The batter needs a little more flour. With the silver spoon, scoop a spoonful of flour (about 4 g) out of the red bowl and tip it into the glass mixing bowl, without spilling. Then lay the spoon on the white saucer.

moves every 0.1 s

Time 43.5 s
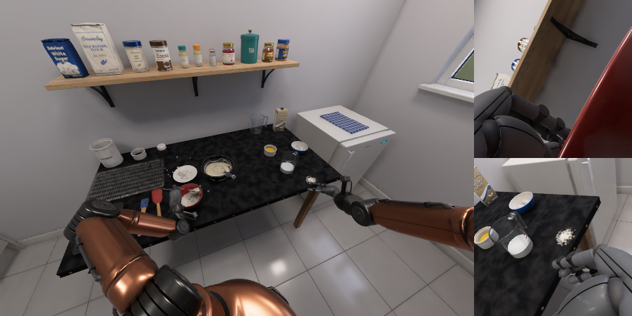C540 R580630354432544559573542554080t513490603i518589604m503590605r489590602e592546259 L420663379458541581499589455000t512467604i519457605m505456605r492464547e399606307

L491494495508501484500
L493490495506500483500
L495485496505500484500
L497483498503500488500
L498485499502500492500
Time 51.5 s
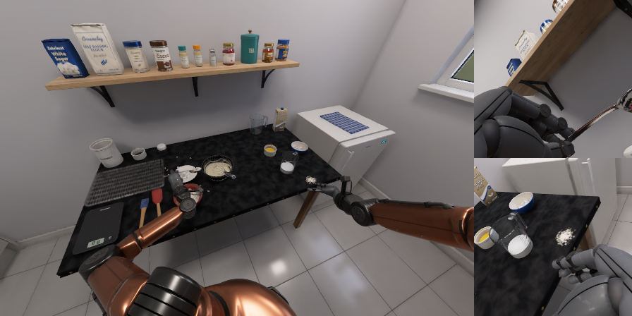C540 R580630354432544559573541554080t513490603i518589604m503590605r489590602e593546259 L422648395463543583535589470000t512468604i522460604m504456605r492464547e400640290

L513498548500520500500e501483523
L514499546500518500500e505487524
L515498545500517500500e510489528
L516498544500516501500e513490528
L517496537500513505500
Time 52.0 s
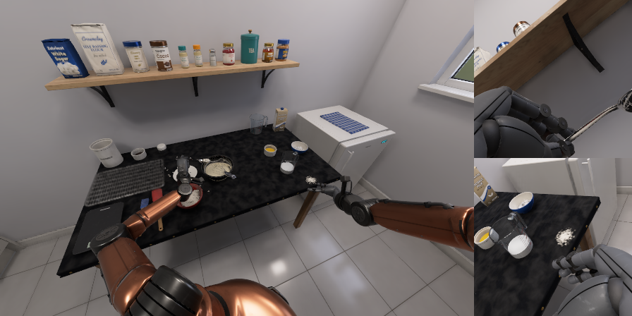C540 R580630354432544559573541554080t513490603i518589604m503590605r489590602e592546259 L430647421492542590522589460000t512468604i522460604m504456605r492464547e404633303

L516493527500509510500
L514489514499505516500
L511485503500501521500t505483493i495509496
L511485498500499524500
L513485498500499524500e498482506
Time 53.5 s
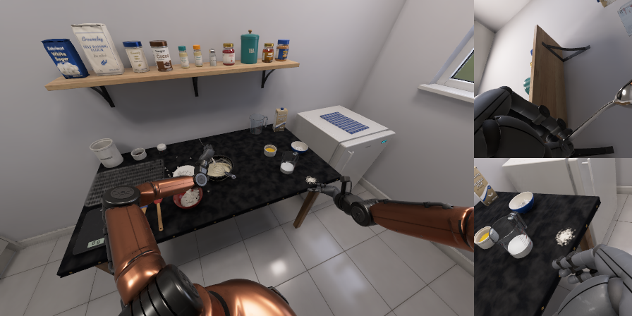C540 R580630354432544559573542554080t513490603i518589604m503590605r489590602e592546259 L458632426459505591421549463000t513468604i520459605m504456605r492464547e412607322

L524503497502500524500
L524505497502500524500e512494510
L523506497503500524500
L522508497503501523500
L519508498502501521500
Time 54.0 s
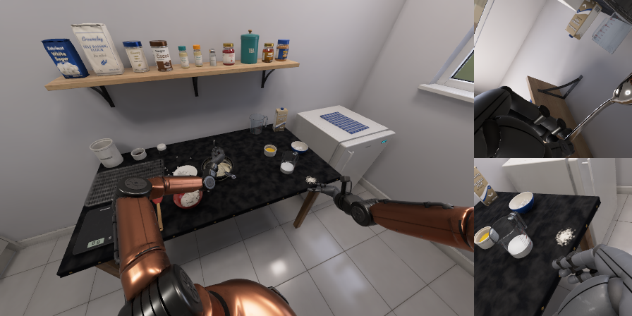C540 R580630354432544559573542554080t513490603i518589604m503590605r489590602e592546259 L471635424463481591407511465000t513468604i520458605m504456605r492464547e419603327

L515507498502500517500
L508504498501500510500
hold
hold
L500499500
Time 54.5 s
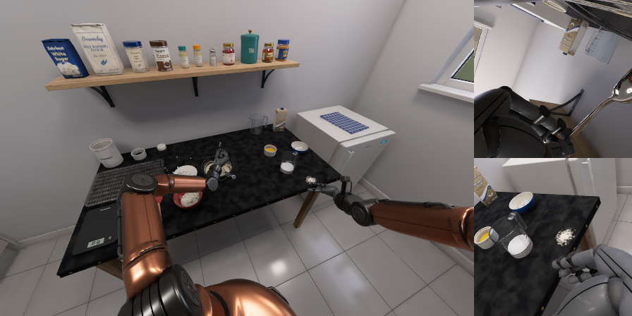C540 R580630354432544559573542554080t513490603i518589604m503590605r489590602e593546259 L475637424467474591406496465000t513468604i520458605m504456605r492464547e422601329

hold
hold
Lt503483493m501506497
hold
hold
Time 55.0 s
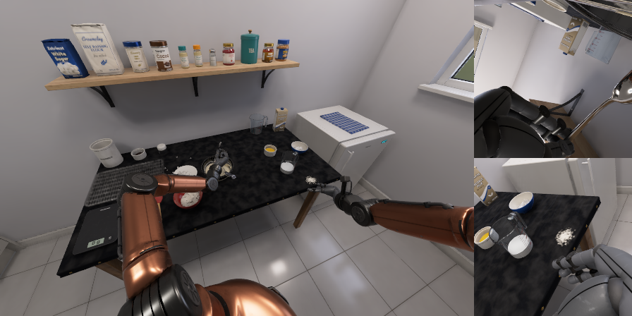C540 R580630354432544559573542554080t513490603i518589604m503590605r489590602e592546259 L475636424467474591406496465000t513468604i520458605m505456605r492464547e422601329

L495495501500497493500
L488489502500494486500m499505497e494507496
L479486502500492478500
L471486502499490472500
L467488503497488470500
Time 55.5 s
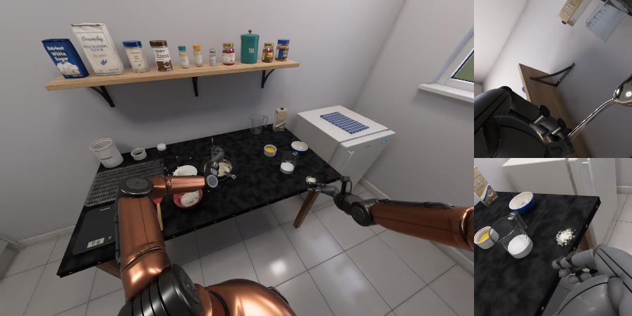C540 R580630354432544559573542554080t513490603i518589604m503590605r489590602e592546259 L466632425450488586415525454000t513468604i520458605m505456605r492464547e418604327

L464491503496488470500e487508490
L461496503495488470500e487511489
L460501502494488469500
L459504502494489470500
L459510501493489470500
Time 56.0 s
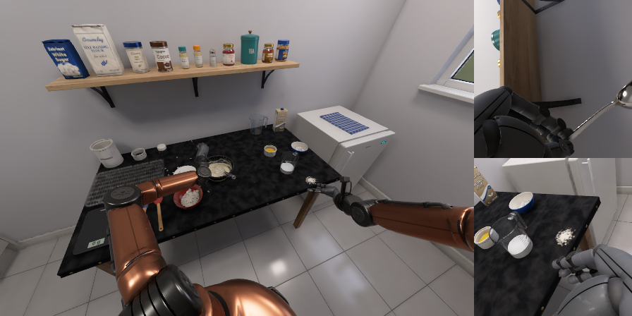C540 R580631354432544559573542554080t513490603i518589604m503590605r489590602e593547259 L444633426437531572453558434000t513467604i520458605m505455605r492464547e411608321

L458512501492490470500e486506486
L457516500491491470500e485507484
L455521499490491471500e486507484
L455525498491492472500e487505484
L457530497492493473500e489508485
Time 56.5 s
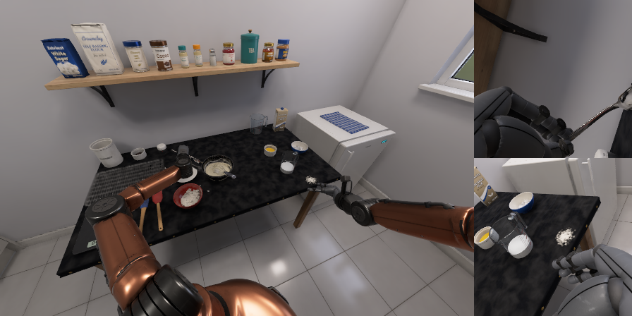C540 R580630354432544559573542554080t513490603i518589604m503590605r489590602e592546259 L420644425456573553501559419000t512467604i520458605m505455605r492464547e404611313

L460533497492495475500e491510486
L465539497493496477500e495513490
L471542497495497481500e499516495
L480536497496498486500e501514497
L487526498498498491500
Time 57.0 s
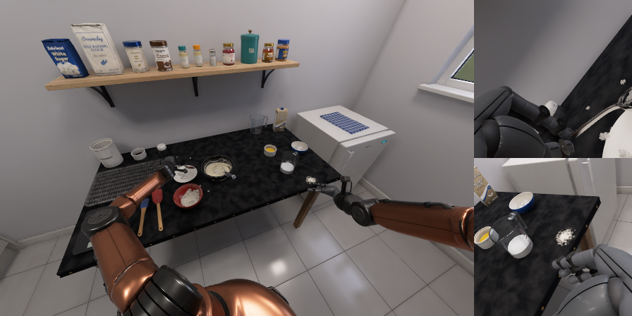C540 R580630354432544559573542554080t513490603i518589604m503590605r489590602e593546259 L404665423485590541527543414000t512467604i520458605m505455605r492464547e402618308

L494513499499499496500
L499504499
Lt505483493m499507497
hold
L500500500
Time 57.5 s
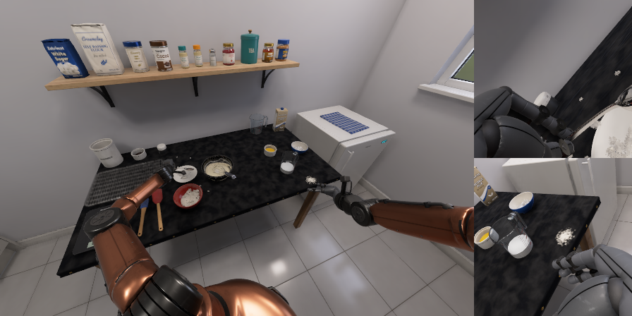C540 R580630354432544559573542554080t513490603i518589604m503590605r489590602e592546259 L402669423488591540530541414000t513467604i520458605m505456605r492464547e402620309

L499507503501500500500
L499514505
L500518506501500501500
L500518505502500501500
L500514502
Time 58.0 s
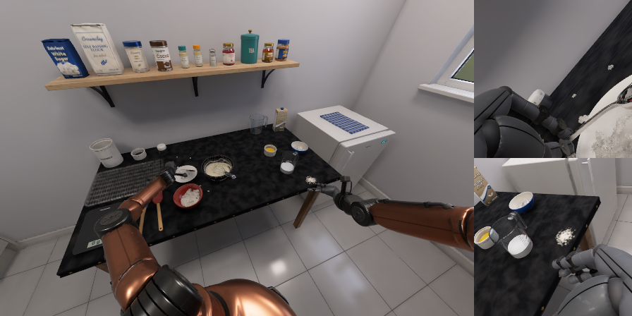C540 R580630354432544559573542554080t513490603i518589604m503590605r489590602e592546259 L402676425487590542529543415000t513467604i520458605m505456605r492464547e406625311

L500508500
L500503500
hold
hold
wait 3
Lt503489496i498507497m500505498
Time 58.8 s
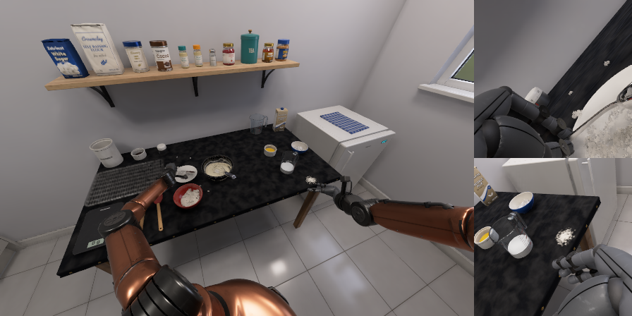C540 R580630354432544559573542554080t513490603i518589604m503590605r489590602e592546259 L402679425487590542529544415000t513468604i520458605m505456605r492464547e407627311

Lt501497499i499502499m500501499
Lt500502500i500498500m500498500
Lt500503500i500496500m500496500
Lt500506500i500492500m500493500r500500501
Lt500512500i500485500m500488500r500501504
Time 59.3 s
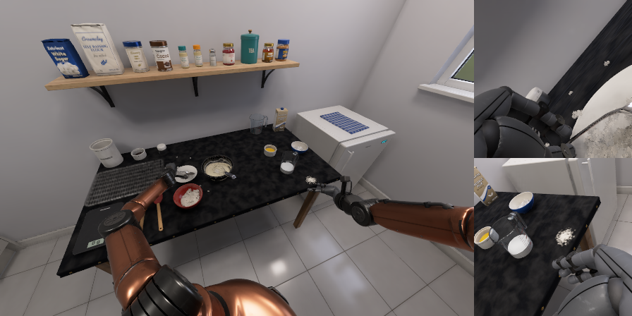C540 R580630354432544559573542554080t513490603i518589604m503590605r489590602e592546259 L402679425487590542529544415008t512473604i520453605m505450605r492464548e407627311

Lt500509500i500488500m500491500
Lt500504500r500501505
Lr500501504
Lr500501504
L500499500
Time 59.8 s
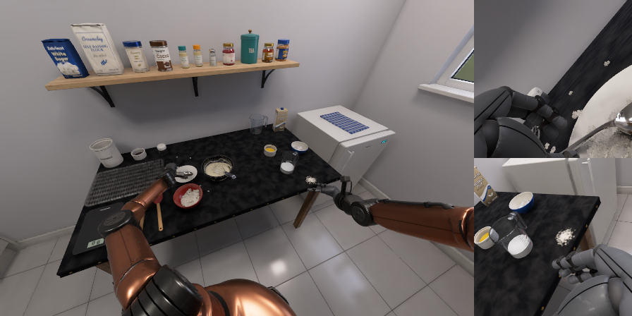C540 R580630354432544559573542554080t513490603i518589604m503590605r489590602e592546259 L402679425487590542529544415023t512479604i520443605m505443605r492466554e407627311

L500498500
L500497500
L500497499
L500495499
L500490499e496495497
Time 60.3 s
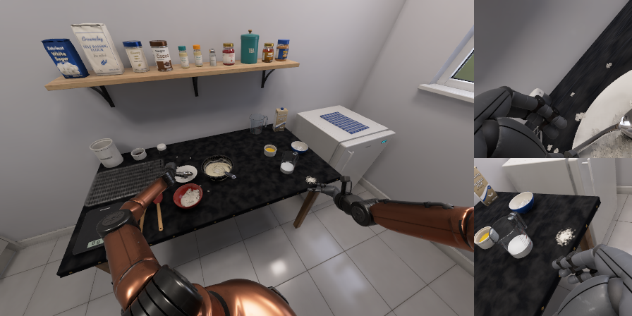C540 R580630354432544559573542554080t513490603i518589604m503590605r489590602e592546259 L402677425487590542529544415023t512479604i520443605m505443605r492466555e406626311

L500483497e493492495
L499474493500501500500e488486491
L499468489502503500500t500509500i500492500m500491500
L499466483507507499500t500519500i500481500m500481500
L498467479511510499500
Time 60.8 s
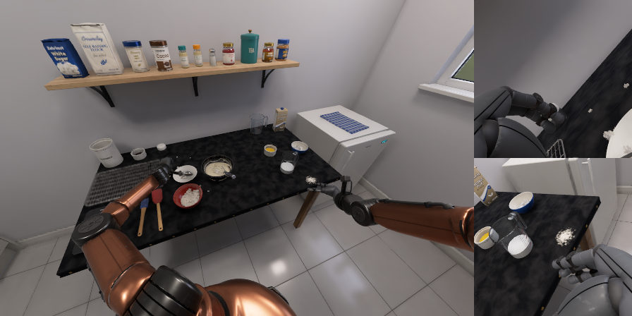C540 R580630354432544559573542554080t513490603i518589604m503590605r489590602e592546258 L401661419491587549523549416046t512490605i520431606m505431606r492466555e398619303

L498471478512511499500
L498476480512512499500
L498480481513512499500
L498483482512511499500
L498487485510509499500
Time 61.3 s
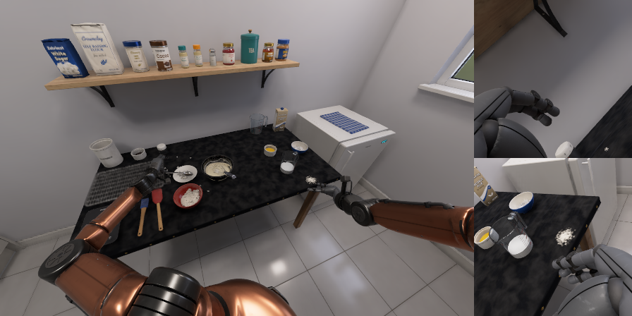C540 R580630354432544559573542554080t513490603i518589604m503590605r489590602e593546259 L401649410505574567507567426061t512498604i520424605m505424605r492466555e391622286

L499491489507507500500
L500495495504504500500
hold
hold
hold
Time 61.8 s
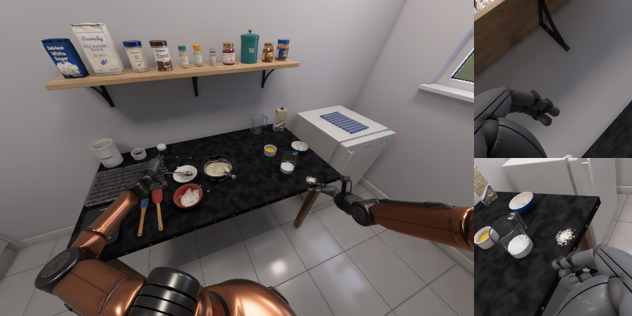C540 R580630354432544559573542554080t513490603i518589604m503590605r489590602e592546259 L401647408508570571504571429061t512498604i520424605m505424605r492466555e390625282

hold
hold
hold
hold
hold
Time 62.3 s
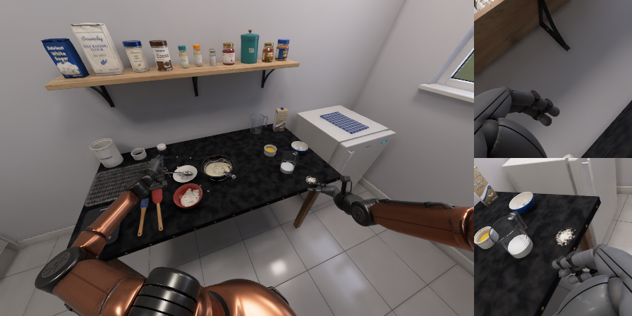C540 R580630354432544559573542554080t513490603i518589604m503590605r489590602e592546259 L401647408508570571504571429061t512498604i520424605m505424605r492466555e390625282

done
